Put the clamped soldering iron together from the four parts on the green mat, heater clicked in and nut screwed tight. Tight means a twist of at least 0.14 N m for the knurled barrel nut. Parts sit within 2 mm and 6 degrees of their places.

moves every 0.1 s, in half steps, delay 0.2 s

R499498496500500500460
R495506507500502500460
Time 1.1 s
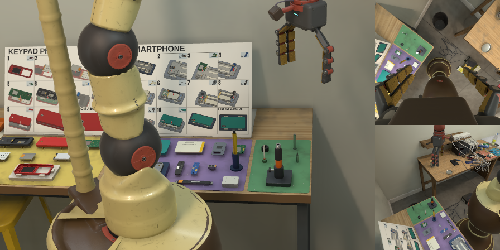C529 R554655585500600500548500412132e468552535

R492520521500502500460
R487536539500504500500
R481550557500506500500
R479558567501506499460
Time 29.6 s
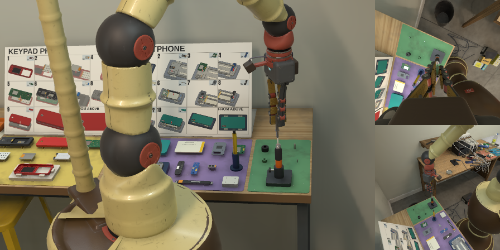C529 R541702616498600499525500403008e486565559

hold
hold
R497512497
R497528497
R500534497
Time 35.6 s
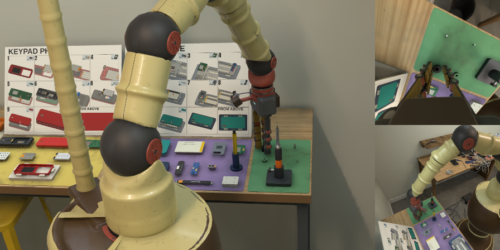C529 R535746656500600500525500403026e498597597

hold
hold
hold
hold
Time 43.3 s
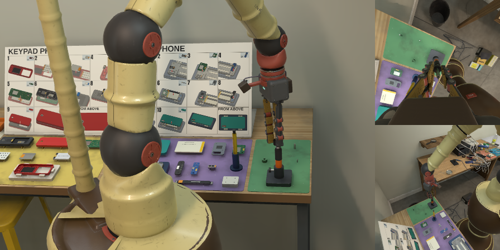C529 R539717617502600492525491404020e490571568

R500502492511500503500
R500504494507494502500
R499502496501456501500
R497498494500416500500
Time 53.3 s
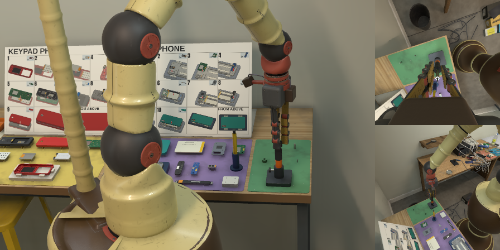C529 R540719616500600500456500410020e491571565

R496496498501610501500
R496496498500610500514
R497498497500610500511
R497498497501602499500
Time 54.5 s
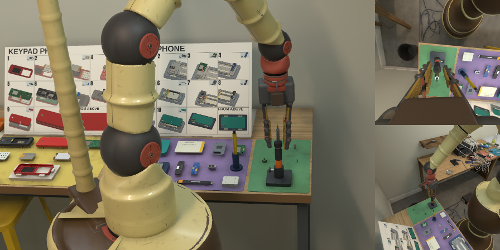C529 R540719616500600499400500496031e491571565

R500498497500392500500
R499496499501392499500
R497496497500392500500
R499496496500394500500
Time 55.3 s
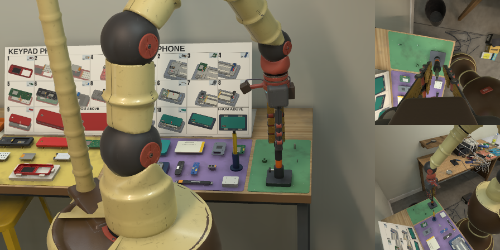C529 R540719616500600500511500401031e491571565

R499496496500392500500
R497496497500392500500
R499496499500392500500
R499496499500392500500
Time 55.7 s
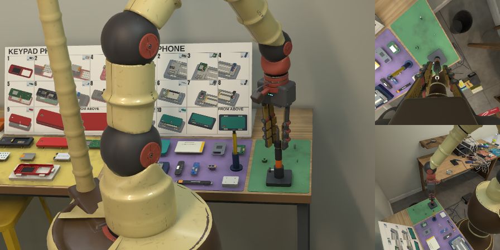C529 R540719616500600500580500441031e491571565

R500496497500392500500
R500496497500394500500
R500498497500394500500
R499498496501392501500
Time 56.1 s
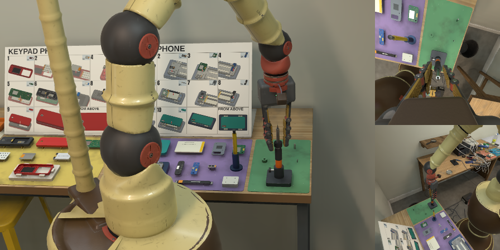C529 R540719616500600500598500518031e491571565

R497498497501392501500
R499496499501392499500
R499496499501392499500
R499498496500392500469
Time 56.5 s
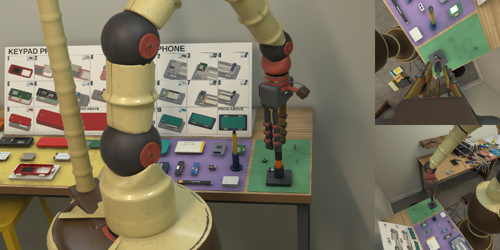C529 R540719615499600500562500578031e491571565

R499498496500392500500
R499498496500400500500
R499496496500438500500
hold
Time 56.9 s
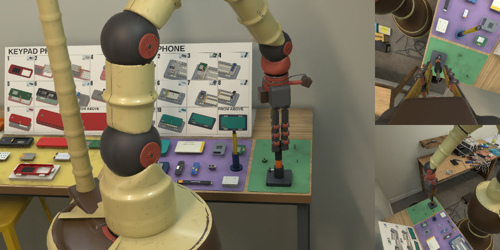C529 R540719615500600500485500599031e491571565

hold
R500496494
hold
R500496494500500500500
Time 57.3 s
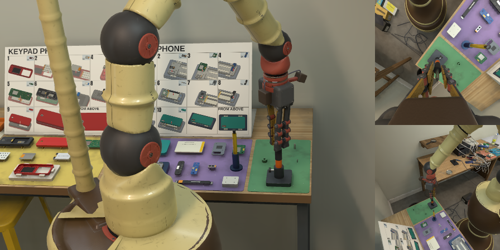C529 R540719616500600500449500586021e491571565

hold
hold
R500496494500546500500
R500496494499592499500
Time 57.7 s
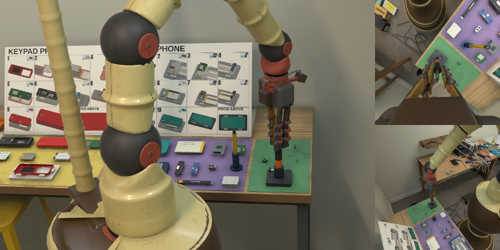C529 R540719615499600500449500586020e491571565

R500496494499608499500
R500496494500610500500
R500496494499610501500
R500496494499610501500
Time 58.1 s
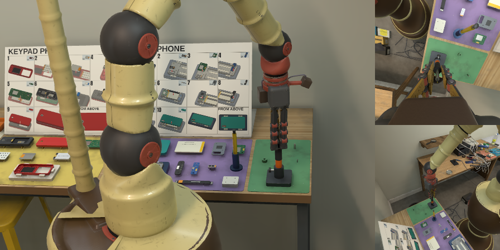C529 R540719616500600501500499600020e491571565

R499494493499610501500
R499494493499610501500
R498494491499612501500
R498494491499612501500
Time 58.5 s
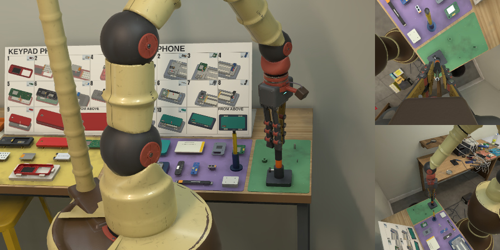C529 R540719616500600501566499575020e491571565

R496494490499610501500
R496496490499610501500
R496496490499610501500
R495496491499610501500
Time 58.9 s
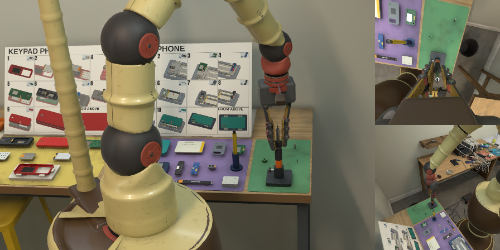C529 R540719616500600501600500493020e491571565

R495496491499610501500
R493496493500610503500
R493496493500610503500
R493496493500610503500
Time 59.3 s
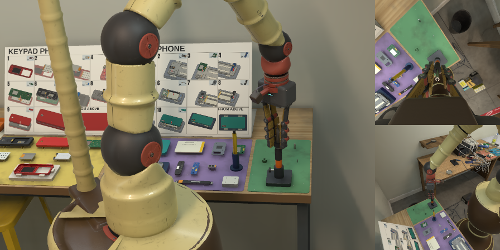C529 R540719616501600500563500422020e490571565

R493496493500610503500
R493496495500610503500
R493496495501610501500
R493496495501610501500
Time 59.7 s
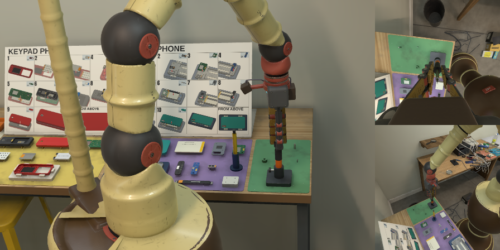C529 R541719616501600500496500400020e490571565

R495496497501610501500
R495496497501610501500
R495496497501610501500
R497496497501610501514
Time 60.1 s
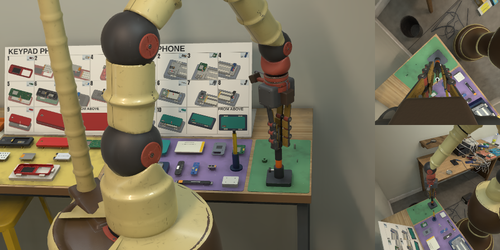C529 R540719616500600499418500442020e490571565

R497496497501612501511
R497496497501604499500
R497496497500564500500
R500496497501514501500
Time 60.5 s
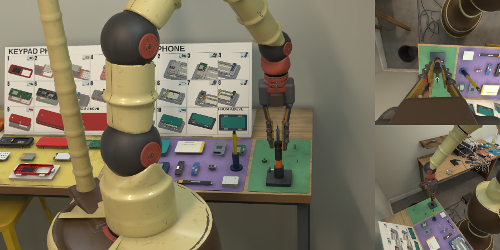C529 R540719615500600499402500521020e491572565

R501496499501456501500
R500498497500414500500
R497496497501396499500
R497496497500392500500
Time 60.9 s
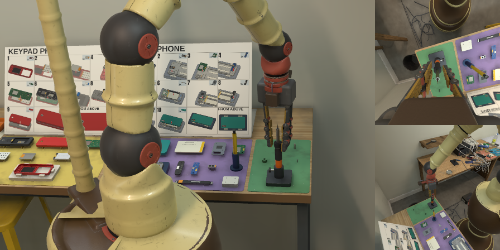C529 R540719615499600500406500535031e491572565

R500496497500392500500
R500496497500392500500
R500496497500392500500
R499496499501392501500
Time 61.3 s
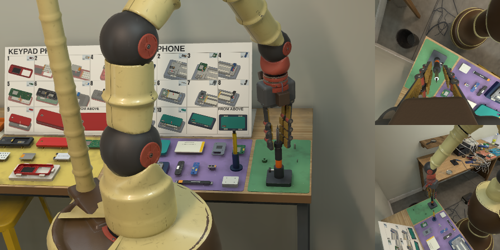C529 R540719616500600500410500456031e491572565

R499496499501392501500
R500496497500392500500
R500496497500392500500
R497498497500392500500
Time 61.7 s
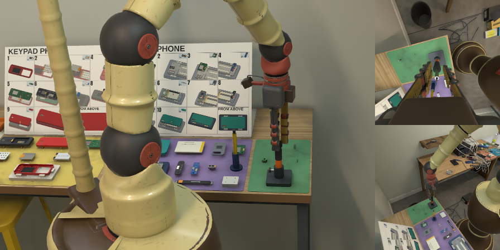C529 R540719616500600500471500404031e491571565

R497498497500392500500
R500498497500392500500
R500496497500394500500
R500496497500394500500
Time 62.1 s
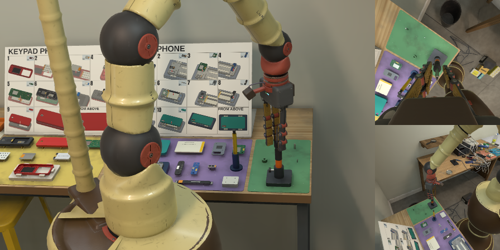C529 R540719616500600500550500414031e491572565

R499496499503392500500
R499498499503392500500
R499498496500392500500
R500496497499392499500
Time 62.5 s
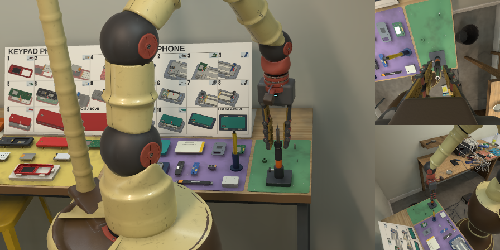C529 R540719616500600500597500477031e491572565

R499496499500392500500
R499496499500392500500
R500496497501392499500
R500496497501392499500
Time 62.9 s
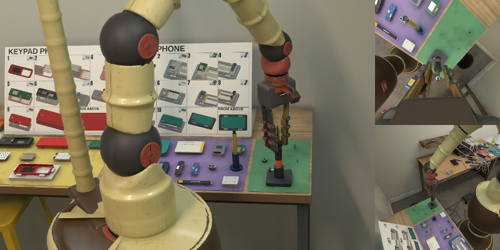C529 R539719615500600500583500556031e491572565

R499498496500394500500
R499498499500394500469
R499496499500392500500
R500496497500400500500
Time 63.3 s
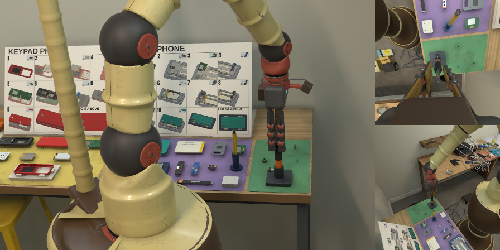C529 R540719615500600500516500599031e491572565

R499496496500438500500
R499496496501478501500
hold
hold
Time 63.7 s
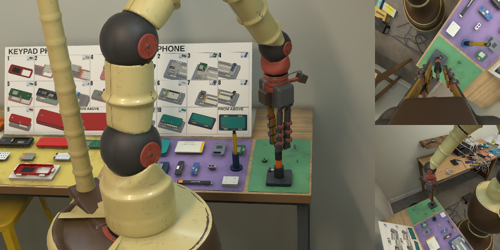C529 R540719615500600500451500587029e491572565

hold
hold
R502498496499546499500
R502498496499592499500
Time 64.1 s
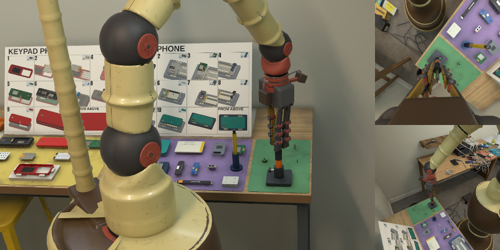C529 R540719616499600500449499586021e491572565

R502498496500608500500
R500498494500610500500
R500498494500610500500
R499498493500610500500
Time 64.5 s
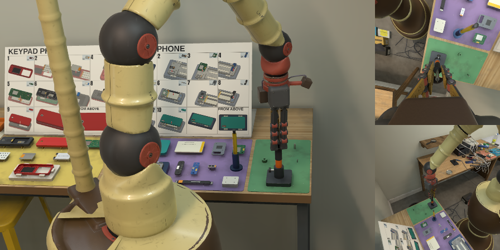C529 R540719616499600500500500600020e491572565

R499498493500610500500
R499498493500610500500
R498498491499610501500
R498498491499610501500
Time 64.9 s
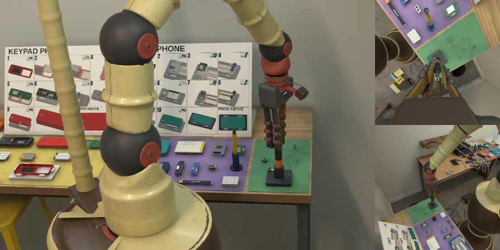C529 R540719616500600501573500568020e491572565

R498498491499610501500
R498498491499610501500
R496498490499610501500
R495498491499610501500
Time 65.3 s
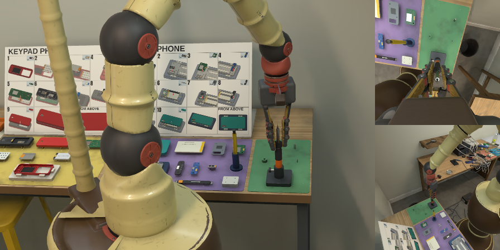C529 R540719616500600501600500492020e491572565

R495498491499610501500
R495496491500610503500
R493496493500608503500
R493496493500610503500
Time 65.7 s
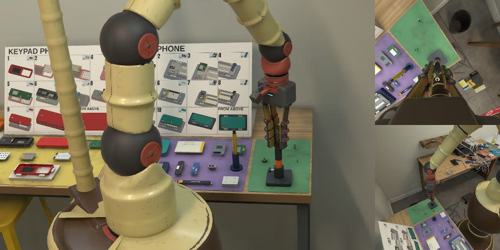C529 R540719616501600500570500429020e490572565

R492496494500610503500
R493496495501610501500
R493496495501610501500
R493496495501610501500
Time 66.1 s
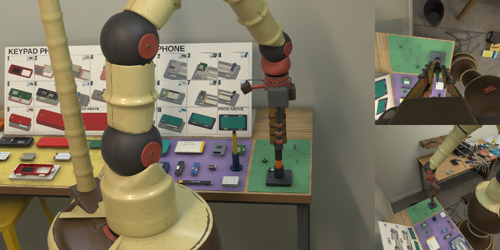C529 R540719616501600500486500401020e490572565

R495496497501610501500
R495496497501610501500
R496496498501610501500
R496496498501610501515
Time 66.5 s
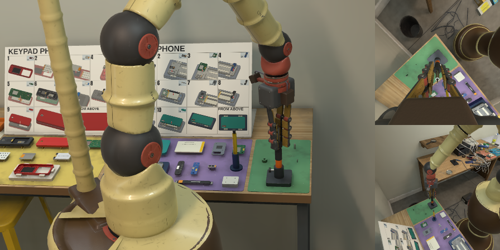C529 R540719616500600499418500443020e490572565

R497496497500610500511
R497496497500602500500
R497496497500564500500
R499498496500516500500
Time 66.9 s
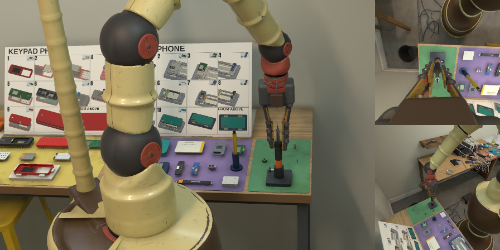C529 R540719615500600499402500521020e490572565

R500498497503460500500
R501498499501416501500
R500496497500398500500
R499496499500394500500
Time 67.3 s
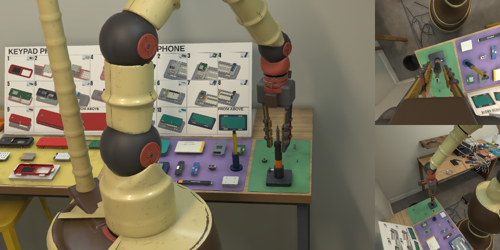C529 R540719615500600500409500542031e491572565

R499496499500396500500
R500496497500396500500
R499496496501396499500
R499498496501396501500
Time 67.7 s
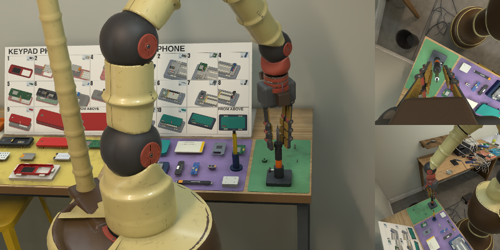C529 R540719616500600499409499459031e491572565

R500498497500396500500
R501498499500396500500
R499496499500396500500
R497496497500396500500
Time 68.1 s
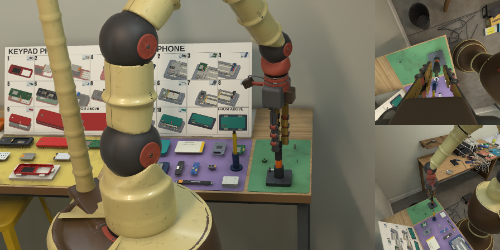C529 R540720616500600500465500406031e491572565

R497496497500396500500
R500496497500396500500
R500496497500396500500
R500496497500396500500
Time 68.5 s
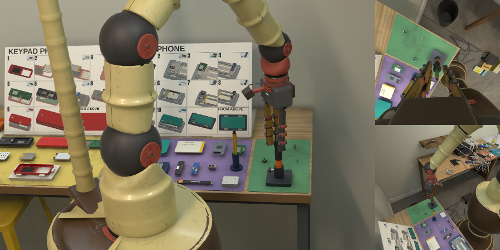C529 R540719616500600500542500409031e491572565

R499498499500394500500
R499498499500394500500
R499496499500396500500
R500496497501396501500
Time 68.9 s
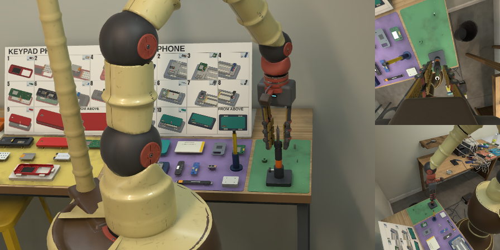C529 R540719616500600500594500467031e491572565

R499496496501396501500
R499496496501396499500
R497496497501396499500
R497496497500396500500
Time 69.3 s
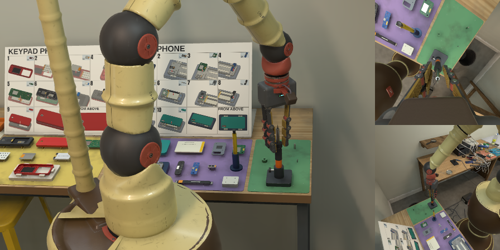C529 R540719615499600500590501544031e491572565

R499498499500396500500
R501498499500396500469
R500496497500396500500
R499496499501404499500
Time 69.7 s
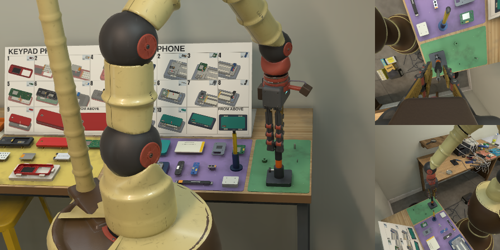C529 R540719615500600500531500595031e491572565

R497496497501440499500
R499496496500478500500
hold
R500498497
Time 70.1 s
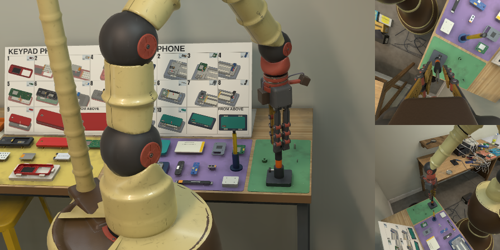C529 R540719616500600500470500595031e490572565

hold
hold
R499498496500544500500
R500498494500586500500
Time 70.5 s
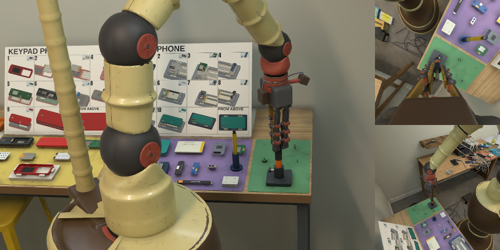C529 R540719616500600500465500594021e490572565

R500498494500602500500
R500498494500602500500
R500498494500602500500
R499498493500604500500
